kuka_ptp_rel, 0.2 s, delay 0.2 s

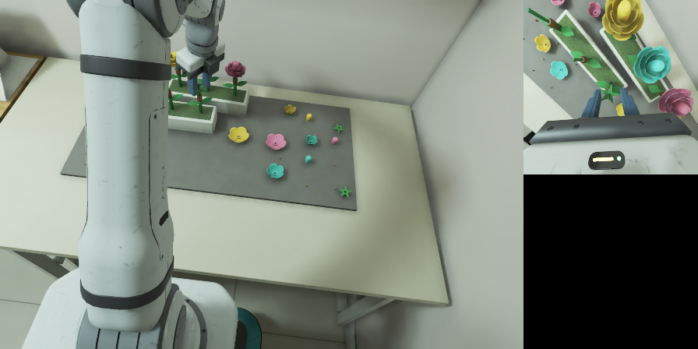R joints -1 33 96 9 48 -60, 631 38 152, 5 12 -99, 82 -57 -3, 35. Torso joints 495. Base. Camera 13 -130 738, 54 -2 -84, 9 -99 8

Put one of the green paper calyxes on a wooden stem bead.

PTP_REL {A1 0.00, A2 0.17, A3 0.09, A4 0.06, A5 -0.23, A6 -0.06}
GRIP(33.4)
